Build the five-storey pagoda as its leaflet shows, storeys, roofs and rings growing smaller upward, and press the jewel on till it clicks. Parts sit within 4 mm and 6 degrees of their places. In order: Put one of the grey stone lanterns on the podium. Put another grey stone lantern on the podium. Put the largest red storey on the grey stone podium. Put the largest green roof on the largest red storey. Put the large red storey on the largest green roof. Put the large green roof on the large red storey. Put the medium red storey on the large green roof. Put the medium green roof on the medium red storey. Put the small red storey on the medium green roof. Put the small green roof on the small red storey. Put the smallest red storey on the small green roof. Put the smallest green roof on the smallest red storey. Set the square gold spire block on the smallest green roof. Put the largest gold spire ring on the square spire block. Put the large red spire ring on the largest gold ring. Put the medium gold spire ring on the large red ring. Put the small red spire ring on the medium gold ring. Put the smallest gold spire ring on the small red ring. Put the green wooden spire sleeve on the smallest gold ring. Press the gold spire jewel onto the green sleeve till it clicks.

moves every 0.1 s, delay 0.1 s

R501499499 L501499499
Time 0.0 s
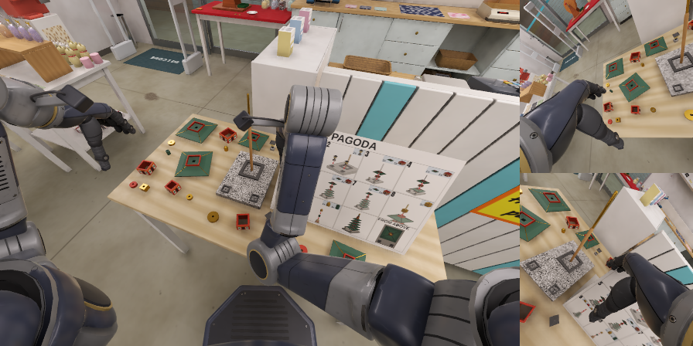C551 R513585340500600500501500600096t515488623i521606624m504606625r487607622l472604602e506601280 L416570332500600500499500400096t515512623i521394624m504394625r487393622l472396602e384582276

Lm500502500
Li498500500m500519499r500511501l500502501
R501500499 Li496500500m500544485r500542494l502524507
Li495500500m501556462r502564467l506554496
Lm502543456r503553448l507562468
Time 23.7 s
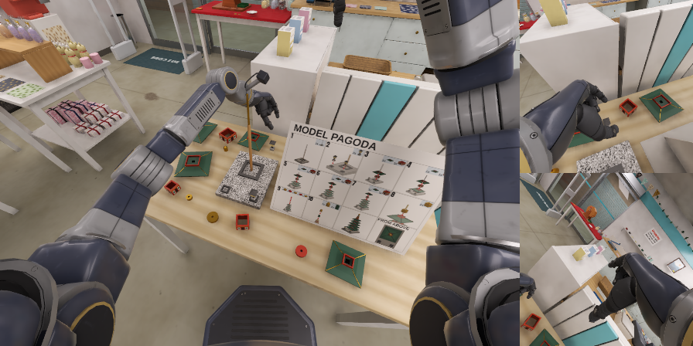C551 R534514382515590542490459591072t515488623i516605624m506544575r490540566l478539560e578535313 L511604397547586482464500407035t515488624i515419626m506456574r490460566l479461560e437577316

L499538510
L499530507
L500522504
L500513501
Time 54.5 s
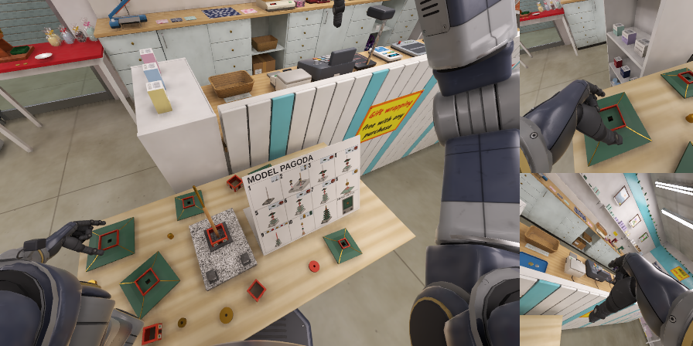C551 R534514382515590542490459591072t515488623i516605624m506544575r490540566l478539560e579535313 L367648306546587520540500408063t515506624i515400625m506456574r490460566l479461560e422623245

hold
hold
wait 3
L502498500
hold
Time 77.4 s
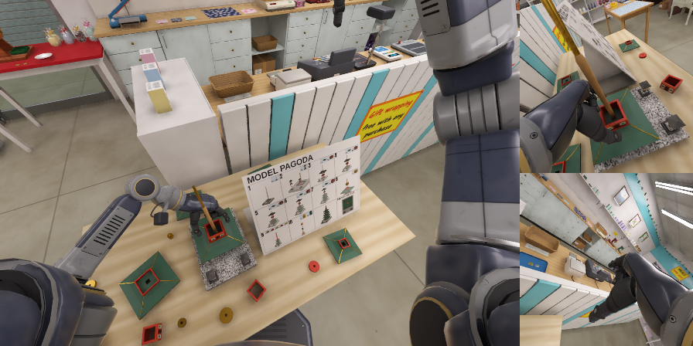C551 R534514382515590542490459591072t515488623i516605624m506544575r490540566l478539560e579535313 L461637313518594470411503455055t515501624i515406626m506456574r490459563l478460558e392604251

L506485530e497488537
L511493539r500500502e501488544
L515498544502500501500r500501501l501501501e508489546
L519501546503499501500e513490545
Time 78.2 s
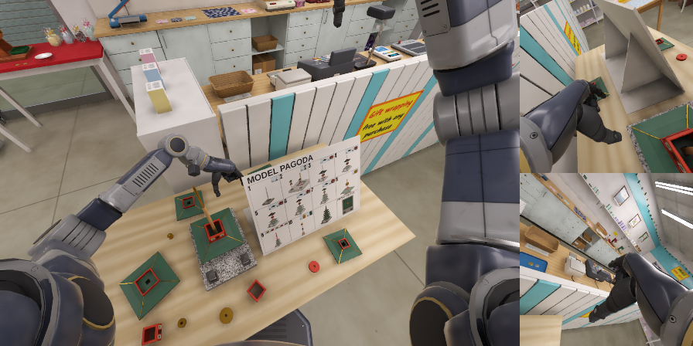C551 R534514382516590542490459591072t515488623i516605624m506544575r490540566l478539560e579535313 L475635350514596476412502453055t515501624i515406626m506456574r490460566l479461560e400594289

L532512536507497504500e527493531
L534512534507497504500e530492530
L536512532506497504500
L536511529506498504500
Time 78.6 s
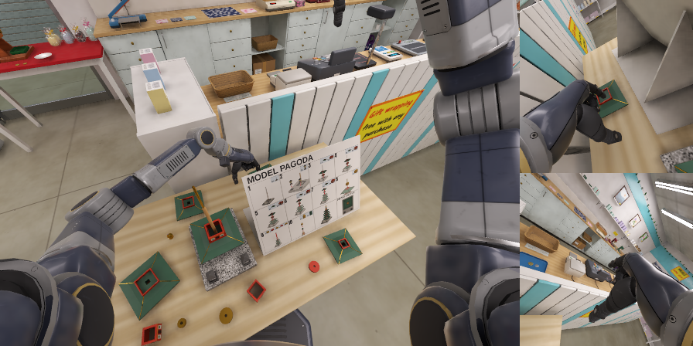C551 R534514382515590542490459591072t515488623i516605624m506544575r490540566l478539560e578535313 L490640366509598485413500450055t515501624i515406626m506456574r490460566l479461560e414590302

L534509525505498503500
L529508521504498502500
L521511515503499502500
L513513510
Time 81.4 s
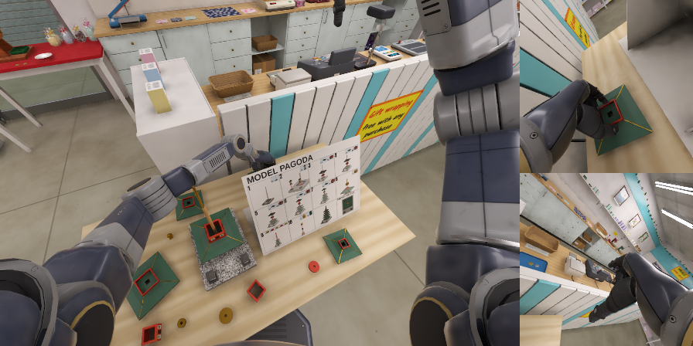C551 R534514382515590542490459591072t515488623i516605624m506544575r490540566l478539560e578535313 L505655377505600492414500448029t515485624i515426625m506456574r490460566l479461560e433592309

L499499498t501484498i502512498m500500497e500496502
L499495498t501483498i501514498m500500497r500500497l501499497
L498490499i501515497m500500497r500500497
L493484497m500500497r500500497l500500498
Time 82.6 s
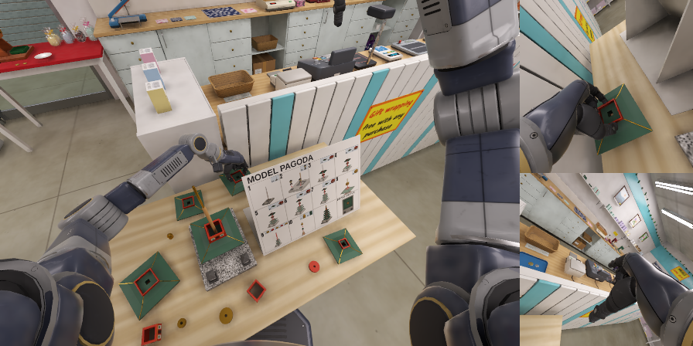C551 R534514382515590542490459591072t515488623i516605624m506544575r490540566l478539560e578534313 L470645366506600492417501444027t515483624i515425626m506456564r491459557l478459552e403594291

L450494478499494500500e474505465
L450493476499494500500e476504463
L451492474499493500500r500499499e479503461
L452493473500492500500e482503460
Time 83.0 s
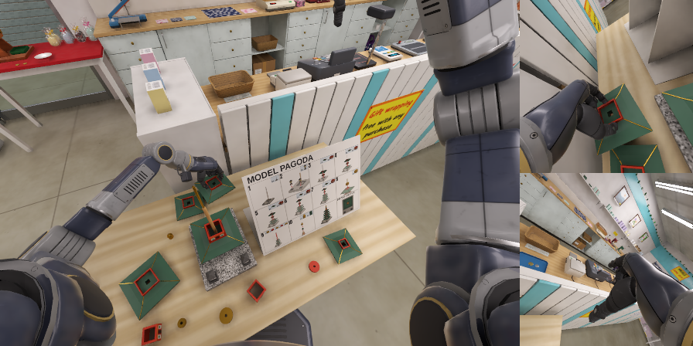C551 R534514382515590542490459591072t515488623i516605624m506544575r490540566l478539560e579534313 L450643357507599493422501437028t515483624i515425626m506455563r490458557l478458551e394596278

L453494472500493501500
L453496472499493501500
L453499472499493500500
L453503471499493500500e496502461
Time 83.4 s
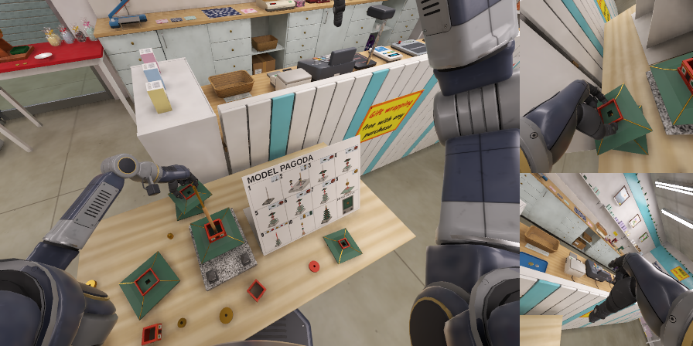C551 R534514382515590542490459591072t515488623i516605624m506544575r490540566l478539560e579535313 L427641344508600494431501427028t515483624i515425626m506455563r490458556l478458551e388599255

L453506471499493500500e498501463
L453508472500494500500e501501467
L455510473500494500500
L459511475499495500500
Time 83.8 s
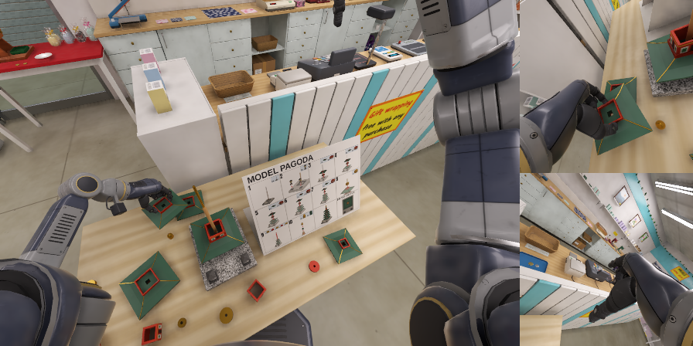C551 R534514382515590542490459591072t515488623i516605624m506544575r490540566l478539560e579535313 L406645331509599494439501421028t515483624i515425626m506455563r490458556l478458551e389600239

L465511478499496501500
L472510482
L479509487500499500500
L488508492500499500500
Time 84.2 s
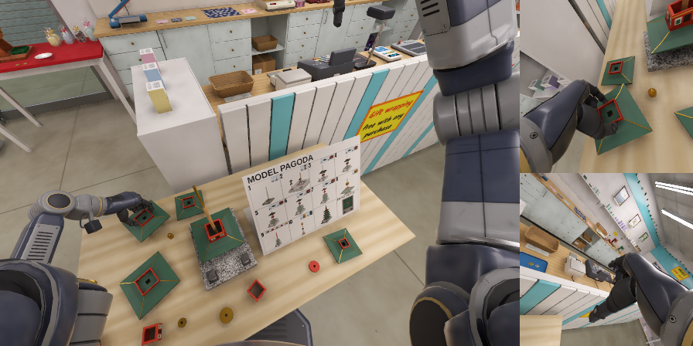C551 R534514382515590542490459591072t515488623i516605624m506544575r490540566l478539560e579535313 L393650324509599494442500418028t515483624i515425626m506455563r490458556l478458551e391601233

L495507496
hold
hold
hold
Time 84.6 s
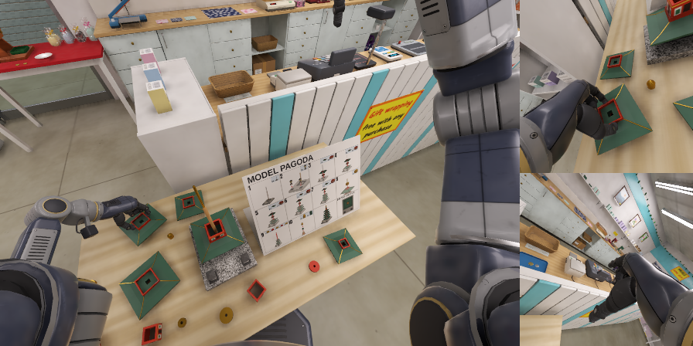C551 R534514382515590542490459591072t515488623i516605624m506544575r490540566l478539560e579535313 L392652323509599494443500418028t515483624i515425626m506455563r490458556l478458551e391601233

hold
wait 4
L501499500501500501500e498498500
L502499500502500501500
L502499500502500501500
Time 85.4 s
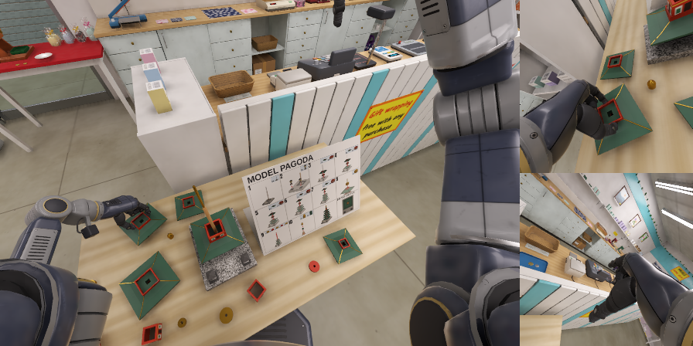C551 R534514382515590542490459591072t515488623i516605624m506544575r490540566l478539560e579535313 L392652323508600495443501418028t515483624i515425626m506455563r490458556l478458551e391601232

hold
L501502499
L500505499
L500506499
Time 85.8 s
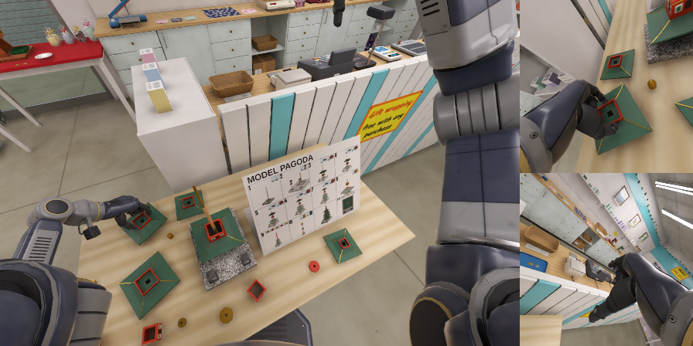C551 R534514382515590542490459591072t515488623i516605624m506544575r490540566l478539560e579535313 L392653323507600496443501418028t515483624i515425626m506455563r490458556l478458551e392602232

L501505499
L501503499
L501502499
L501501499
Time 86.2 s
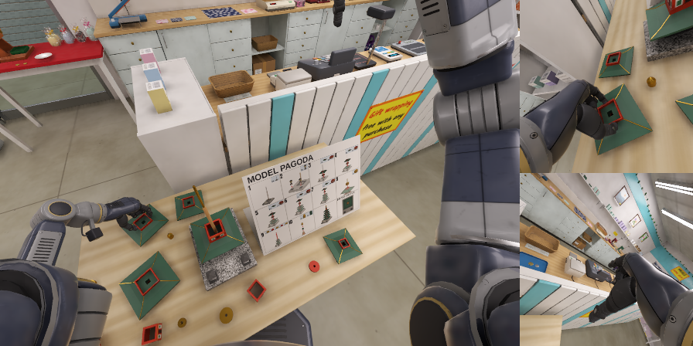C551 R534514382515590542490459591072t515488623i516605624m506544575r490540566l478539560e579535313 L392655323507600496443501418028t515483624i515425626m506455563r490458556l478458551e392602232

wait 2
Lt500493499i500508499
Lt500501500i500501500
Lt500502500i500498500
Lt500503500i500497500
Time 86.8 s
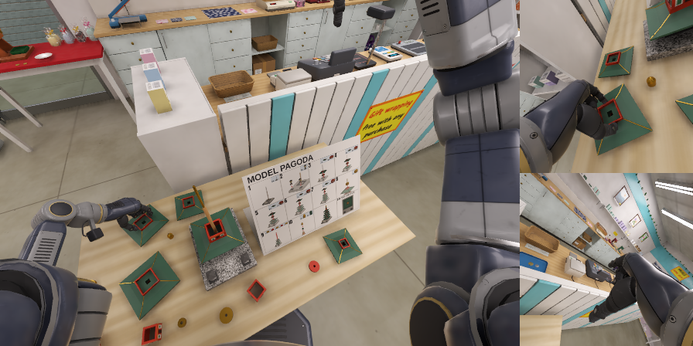C551 R534514382515590542490459591072t515488623i516605624m506544575r490540566l478539560e579535313 L392655323507600496443501418031t515485624i515424626m506455563r490458556l478458551e392603232

Lt500503500i500496500
Lt500507500i500492500m500501503r500501502l500501501
Lt500512500i500486500m500500506r500503503l501502505
Lm500500506r500501506l500501503
Lm500500506r500501504l501502504
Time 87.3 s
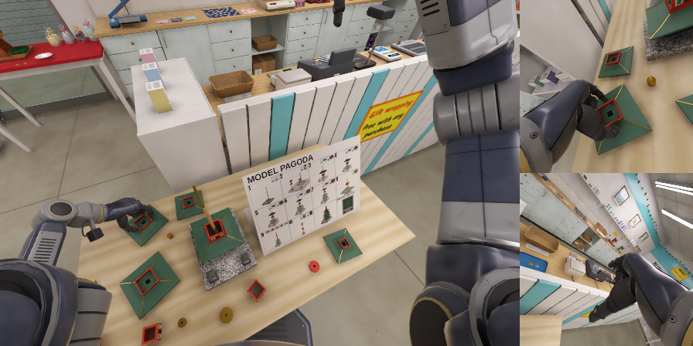C551 R534514382515590542490459591072t515488623i516605624m506544575r490540566l478539560e579535313 L392656323507600496443501418045t515494625i515412626m506456567r490460558l478460554e392603232

Lm500501505r500500503l501502503
L500496500m500501504r500500502l501502503
L500489500m500500503r500500502l500500502
L499482500500499500500r500500502l500500502
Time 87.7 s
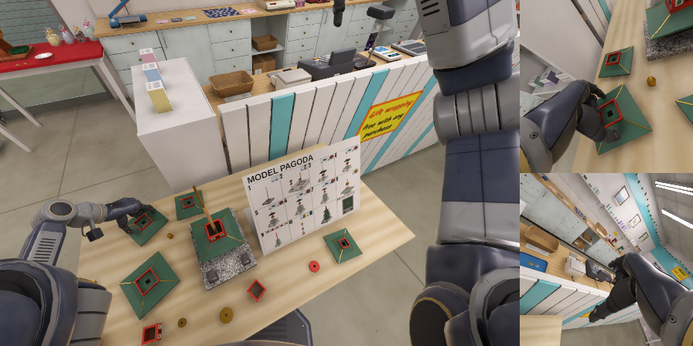C551 R534514382515590542490459591072t515488623i516605624m506544575r490540566l478539560e579535313 L392654324507600496443501418051t515498624i515408626m506457573r490460563l479462557e392602232

L498478500499496498500r500500502
L494477500497493496500r500500502e491489501
L490478500496490494500l500499501
L486482500495488492500r500500501
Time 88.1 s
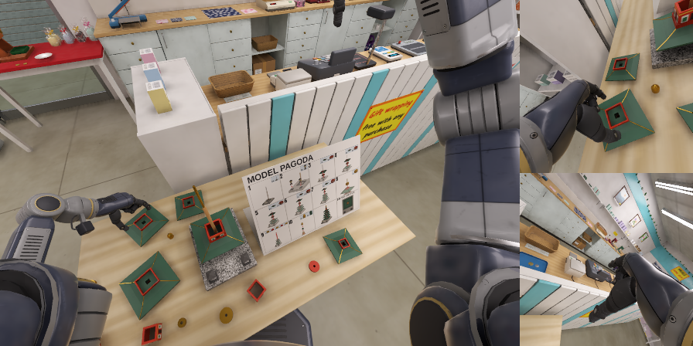C551 R534514382515590542490459591072t515488623i516605624m506544575r490540566l478539560e579535313 L390645324512599494449501414051t515498624i515408626m506456574r490460565l479462559e388598232

L484486500495486490500
L483488500496486490500
L483489500497486490500
L482489499497486491500
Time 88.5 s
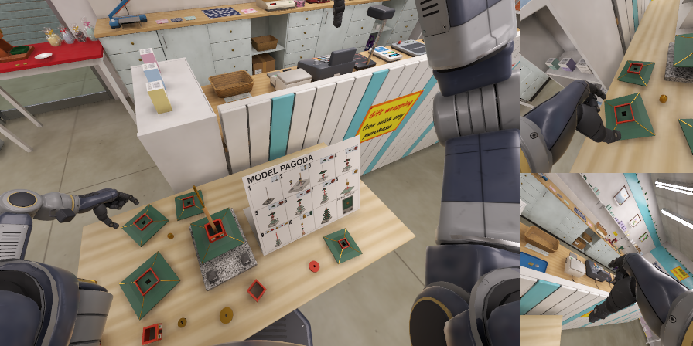C551 R534514382516590542490459591072t515488623i516605624m506544575r490540566l478539560e579535313 L383639324528596491468501405051t515498624i515408626m506456574r490460566l478461560e387596234

L482489499497486491500
L483489499498488491500e495494501
L484490499499489492500e495494501
L486491499499491493500
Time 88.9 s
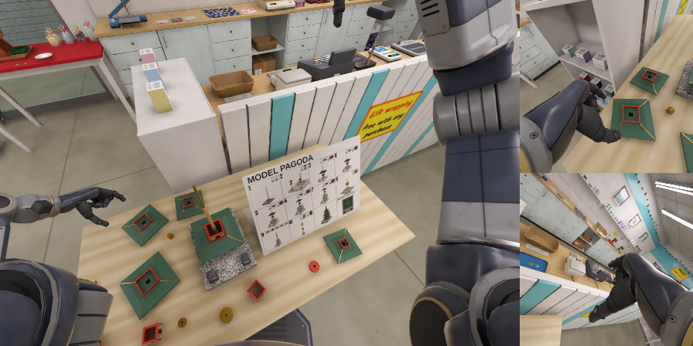C551 R535514382516590542490459591072t515488623i516605624m506544575r490540566l478539560e579535313 L375634324542590495488500401051t515498624i515408626m506456574r490460566l478461560e385594234

L488491499499493495500
L491492499500495496500
L493494499500496498500
L496497499500498499500
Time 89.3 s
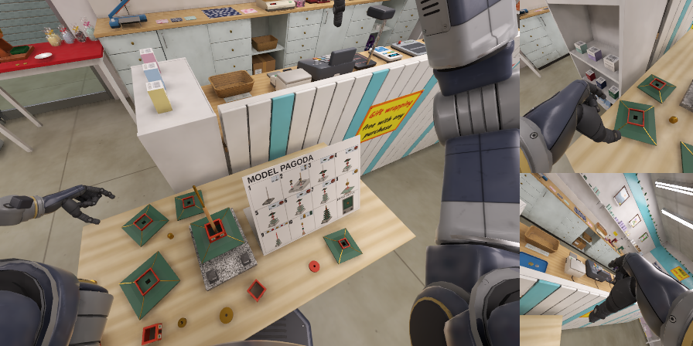C551 R534514382515590542490459591072t515488623i516605624m506544575r490540566l478539560e579535313 L371631324549587499497500400051t515498624i515408626m506456574r490460566l478461560e384593234

hold
L501499499
hold
hold
B497501500
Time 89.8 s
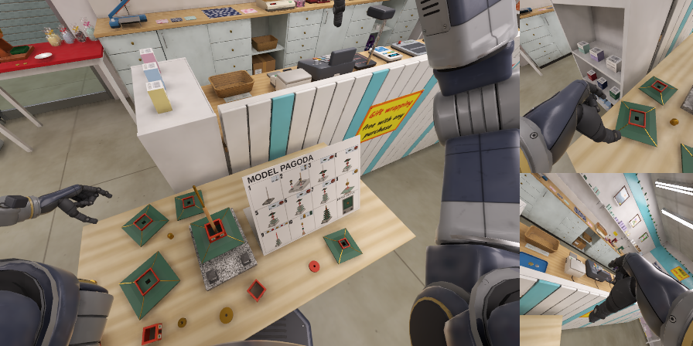C551 R535514382515590542490459591072t515488623i516605624m506544575r490540566l478539560e579535313 L370631324550587499499500400051t515498624i515408626m506456574r490460566l478461560e384593235

B489503501
B478506502
B467509503
B457512504
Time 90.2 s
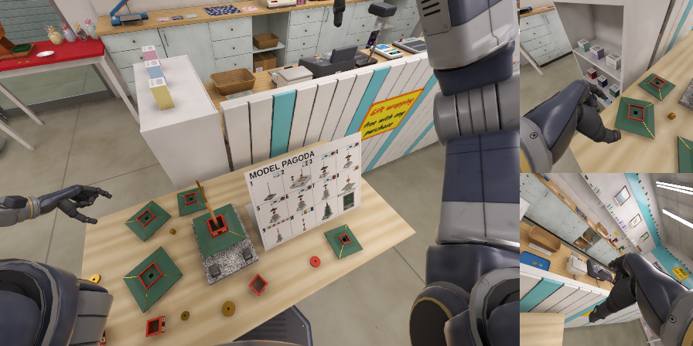C552 R534515381515590541490460591072t515488623i516605624m506544575r490540566l478539560e578534311 L369631323550587499499500400051t515498624i515408626m506456574r490460566l478461560e384593232

B449515505
B443517505
B440517506
B439517506
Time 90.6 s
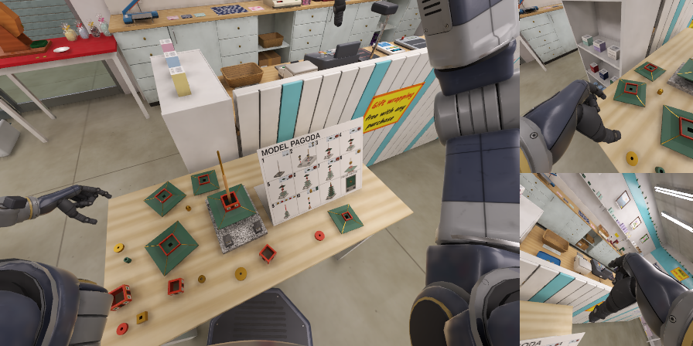C551 R534514382516590542490459591072t515488623i516605624m506544575r490540566l478539560e579535313 L370631324550586499499500400051t515498624i515408626m506456574r490460566l478461560e384593234

B440517506
B443516505
B449514505
B456512504
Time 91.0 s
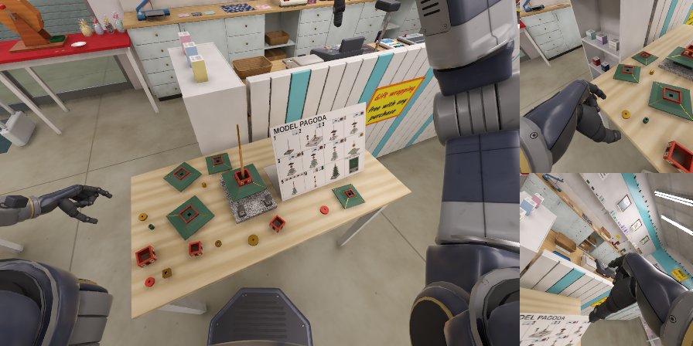C551 R535514382516589542490459591072t515488623i516605624m506544575r490540566l478539560e579535314 L370631325550587500499500400051t515498624i515408626m506456574r490460566l478461560e384593236

B465510503
B476507502
B487504501
hold
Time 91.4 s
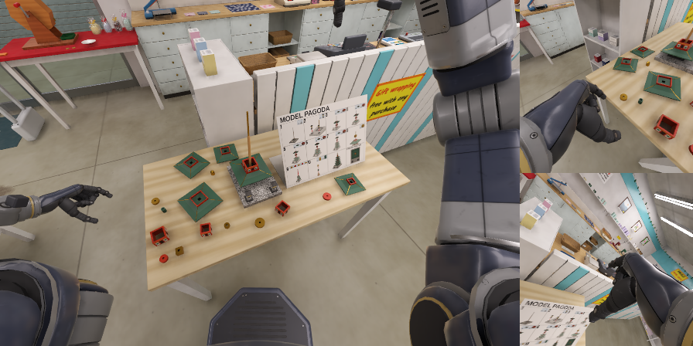C551 R535514383516589542490459591072t515488623i516605624m506544575r490540566l478539560e579535314 L370631325550587500499500400051t515498624i515408626m506456574r490460566l478461560e385593236

hold
hold
hold
hold
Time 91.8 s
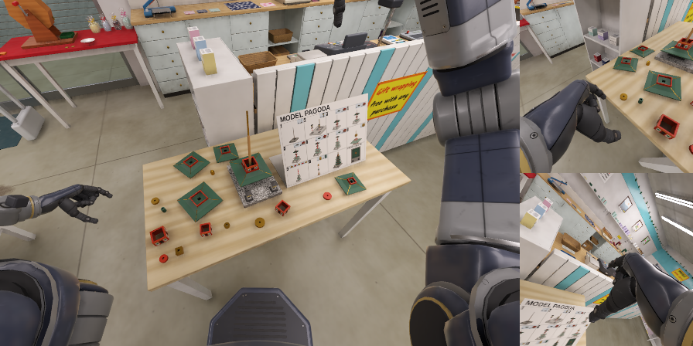C551 R535515382515590541490460591072t515488623i516605624m506544575r490540566l478539560e579535312 L370631324550587499499500400051t515498624i515408626m506456574r490460566l478461560e384593234

hold
hold
hold
hold
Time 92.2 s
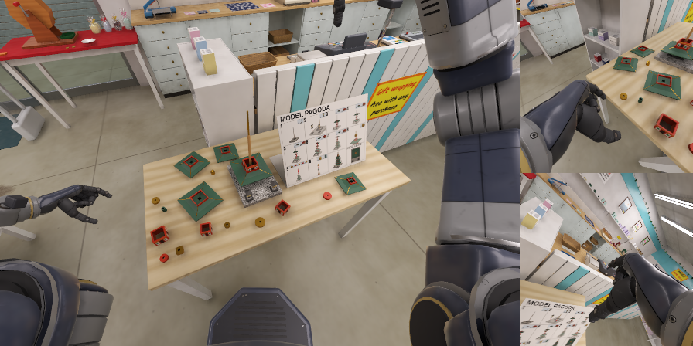C551 R535514382515590542490459591072t515488623i516605624m506544575r490540566l478539560e579535313 L370631324550587499499500400051t515498624i515408626m506456574r490460566l478461560e384593235

hold
R499496497t500505501i499496501 L502493497t500502500i500498500
R497494496 L504488494500499500500
R492502494i500496501 L509489487500497500500i500499500
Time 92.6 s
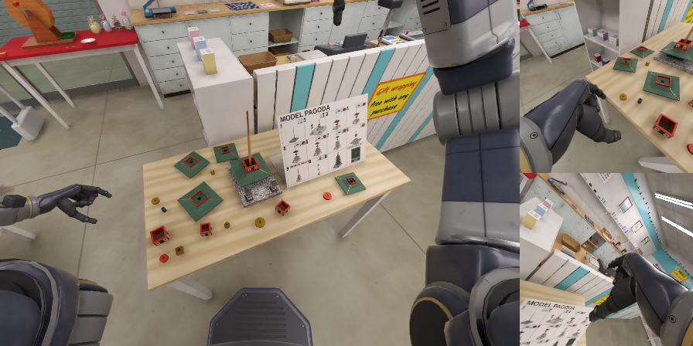C551 R534513382516590542490459591068t515490624i515603625m506544575r490540566l478539560e578534313 L370629324550587499499500400052t515499624i515407626m506456574r490460566l478461560e384593234

R487515492t500505501i500495501 L514494480500496500500
R482527491t500515503i500485503m500500498r500501498l501500498 L516498480501495500500e518517480
R479534489t500505501i500495501m500500499r500501500l501500500 L515500483501495500500e532537498
R476539488t500513502i500488502m500500498r500501498l500500498 L516501481500494500500e546551514
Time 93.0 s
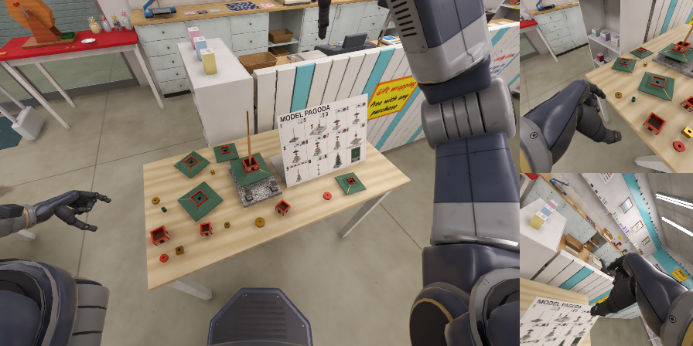C551 R526524378516589542490459591051t515502626i515591627m506544573r490540565l479539559e577540315 L376627316550587504507501400054t515500624i515407626m506456574r490460566l478461560e394602227

R474542488t500518500i501482500m500500497r500500497l500500497 L518503477499493500500e552549519
R474543487498498502500t500522500i501479500r500500497l501500497 L521504474499490500500e558543521
R474542487497495504500t500489498i500512498m500500502r500499502l500500502 L525506473499488499500e561536522
R474542487496494505500t500492498i499507498m500500502r500500502 L528507478499489499500e558526520
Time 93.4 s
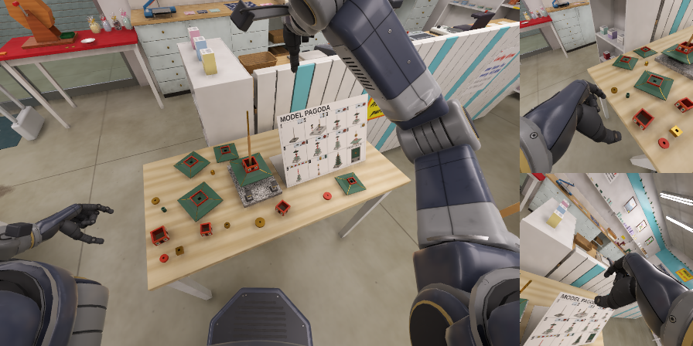C551 R514543373512591541488461591028t515517626i516577628m506544571r490540563l479539557e574551317 L385629306549587512522501402054t515500624i515407626m506456574r490460566l478461560e419621235

R475542487496493505500t500484498i499515498m500500502r500500502 L530509489499490500500e555518519
R475541487495492506500t500490498i500509498m500500501r500500501 L533515503499488500500e559513521
R474541487494491507500 L536521513500487500500e564507519
R474541487493490507500t500494500r500500501 L535523516500488500500e562501512
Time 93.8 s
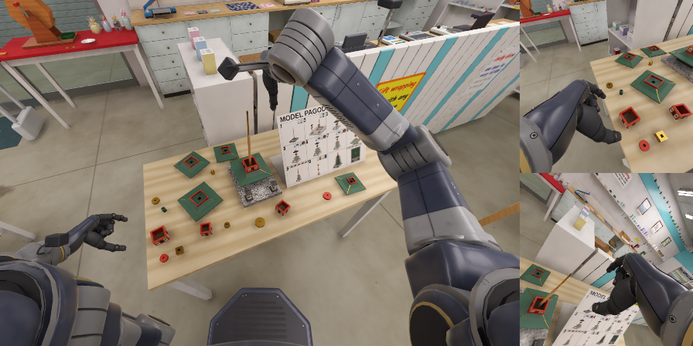C551 R501561367499594534481466592055t515499624i515595625m506544574r490540565l478539560e572565316 L399636306546587520540501408054t515500624i515407626m506456574r490460566l478461560e446627244

R474541487493490507500i500502500 L530523513499489500500e553495503
R473541487493490507500 L522523508499492500500e539494497
R472540488493489507500 L514521505500495500500e526494494
R471540489492489507500 L507515502
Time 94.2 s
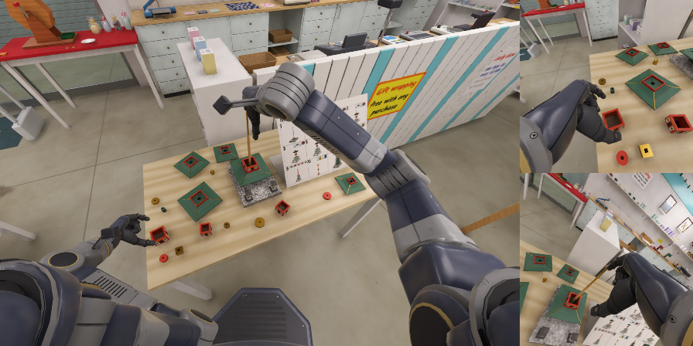C551 R490578362487596524471473592059t515497625i515597625m506544574r490540566l478539560e571575314 L408645311543587525551500414054t515500624i515407626m506456574r490460566l478461560e462626244

R471540489491489507500 L502509500
R471541490491489507500e494524490 L500505500
R471540491491488507500e493520491
R470540492491489506500e490519492 L501499499
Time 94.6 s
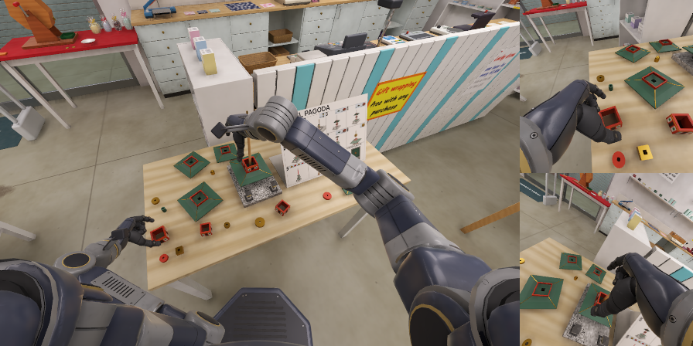C551 R476596358474596507458482589058t515497625i515597625m506544574r490540566l478539560e568587310 L409648312543586526552500414054t515500624i515407626m506456574r490460566l478461560e466625243

R470540492491489506500e487516493
R469540492491489505500
R469540494491490505500
R469540495492491504500
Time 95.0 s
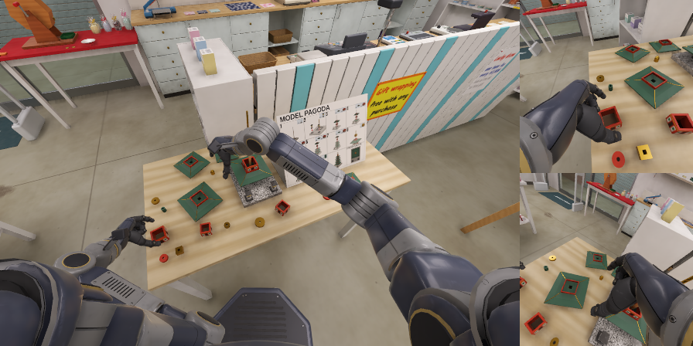C551 R460616353466593486443491581058t515497625i515597625m506544574r490540566l478539560e560595306 L409648312543587526552500414054t515500624i515407626m506456574r490460566l478461560e466625243

R469540495492491504500
R469539495493492504500
R470539495494493503500
R473535496495494502500
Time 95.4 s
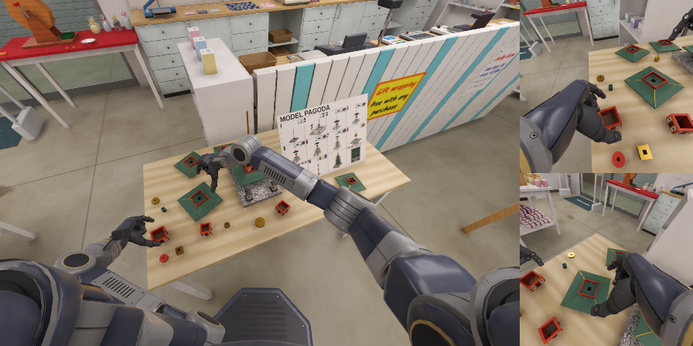C551 R446634351465589471433498574058t515497625i515597625m506544574r490540566l478539560e549598305 L409648312543587526552500414054t515500624i515407626m506456574r490460566l478461560e466625243

R477531496496495502500
R483525497497497501500
R490520498498498501500
R496513499
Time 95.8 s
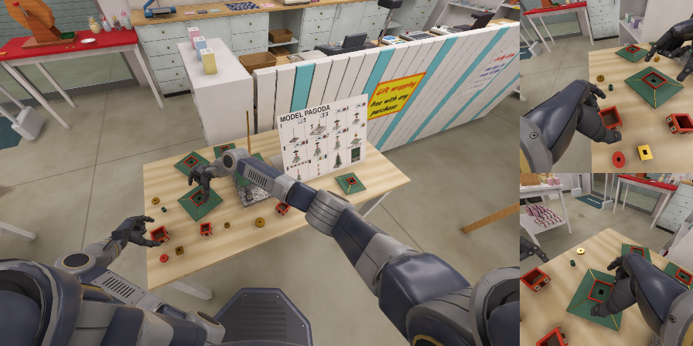C551 R439646349465587464429501570058t515497625i515597625m506544574r490540566l478539560e539598304 L409648312543587526552500414054t515500624i515407626m506456574r490460566l478461560e466625243

R499508499
R500503499
R501500499
hold
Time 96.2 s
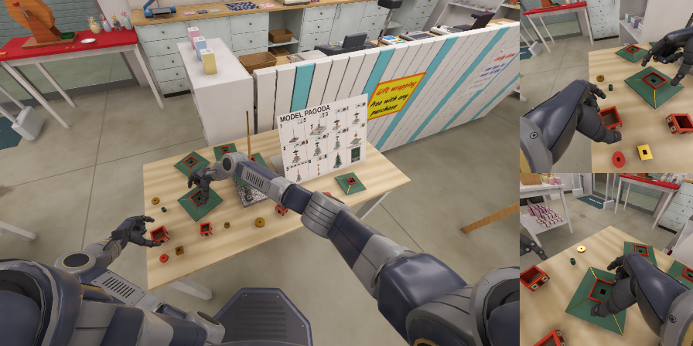C551 R438648349465586464429500570058t515497625i515597625m506544574r490540566l478539560e537598303 L409648312543587526552500414054t515500624i515407626m506456574r490460566l478461560e466625243

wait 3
R501506499t500504500i500494500e499498501
R501512499501500500500
R501513499t500504500
R501512499t500504500i500498500
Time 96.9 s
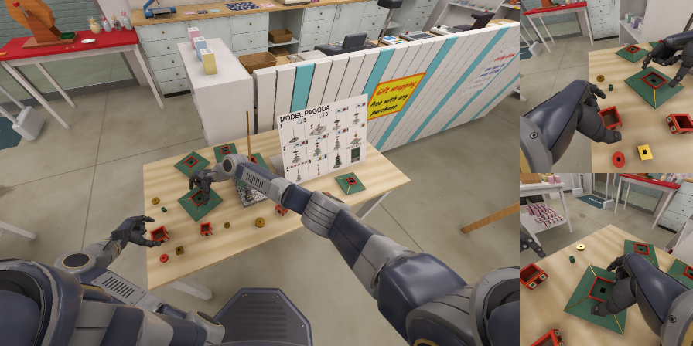C551 R438652349465587465428500570052t515500625i515592625m506544574r490540566l478539560e537599303 L409648312543587526552500414054t515500624i515407626m506456574r490460566l478461560e466625243

R501509500i500495500
R500506499t500510500i500488500m500500498r500500498l501500498
Rt500502500i500497500m501500500r499500500l501500500
R501500499t500499500i500504500m500500501r500500501
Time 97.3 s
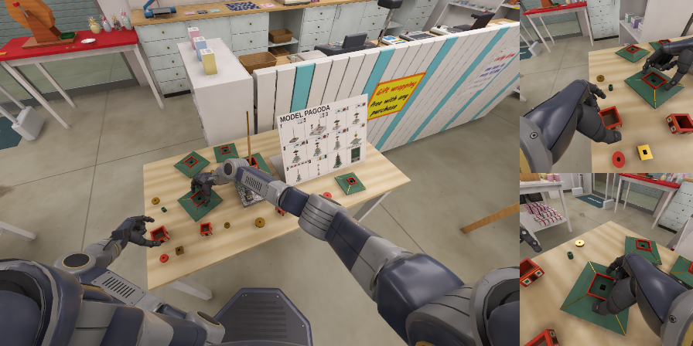C551 R438656349465587465429500570045t515505625i515586625m506544574r490540566l479539559e535599302 L409648312543587526552500414054t515500624i515407626m506456574r490460566l478461560e466625243

Rr500500501l500500501
hold
hold
hold
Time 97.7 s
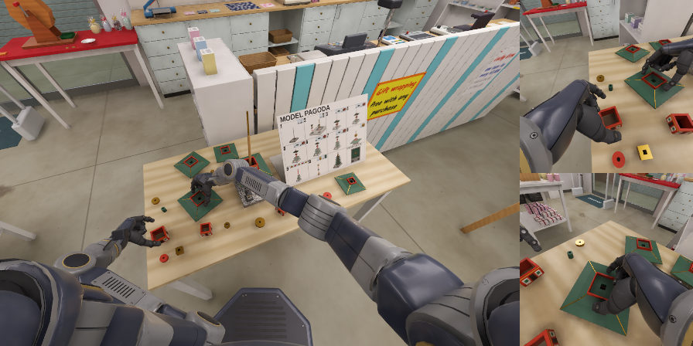C551 R438656349465587465429500570048t515504625i515590625m506544575r490540566l479539560e535599302 L409648312543587526552500414054t515500624i515407626m506456574r490460566l478461560e466625243

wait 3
Rt500507500i500491500
Rt500510500i500488500
Rt500510500i500488500
Rt500509500
Rt500509500i500495500
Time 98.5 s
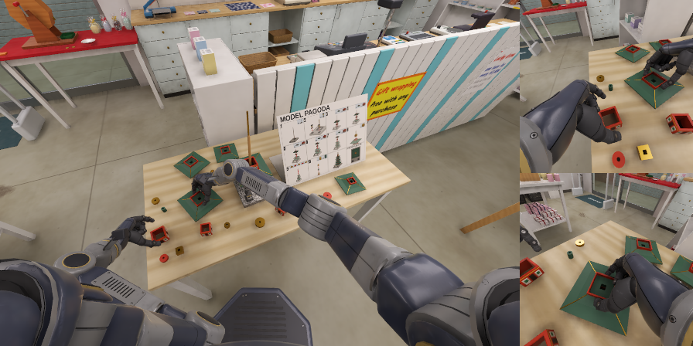C551 R438656349465587465429500570034t515512625i515579625m506544575r490540566l479539560e535599302 L409648312543587526552500414054t515500624i515407626m506456574r490460566l478461560e466625243

R501499499t500499500i500498500
Rt500504499i501492499m500500498r500500499l500500499
Rt500509498i501487498m500500497r500500497l501500497
R501497499t500513498i501486498m500500497
R501493499t500515498i501484498m500500497r500500497
R502485500t501516498m500500497r500500497l501500497
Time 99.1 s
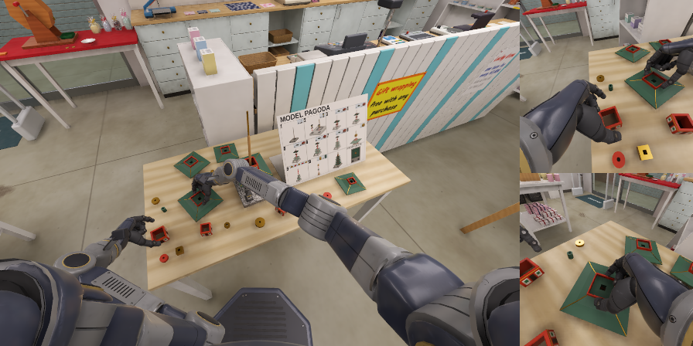C551 R438656349465587465429500570032t515513624i515576625m506544572r490540564l479539557e536599302 L409648312543586526552500414054t515500624i515407626m506456574r490460566l478461560e466625243

R504475500m500500497
R509465502500502500500m500500497r500500497
R515456504500503500500m500500497r500500497l500500498
R519450505500503500500e523490511
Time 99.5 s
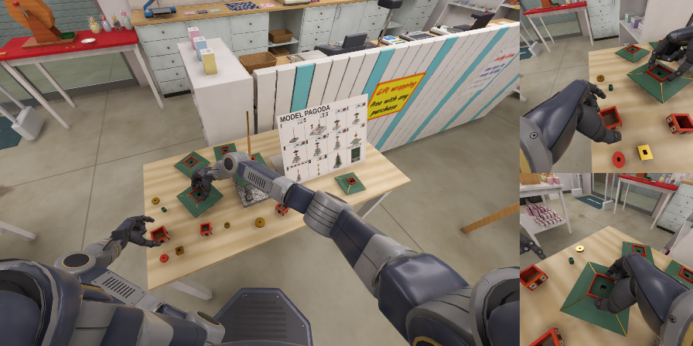C551 R441643350464587466430500571032t515513624i515576626m506544568r490540560l479539554e543598305 L409648312543586526552500414054t515500624i515407626m506456574r490460566l478461560e466625243

R520449505500504500500m500500497r500501498l500501498e523487512
R521449506499505500500
R521448506499505500500m500500497r500501498
R521448506500505500500
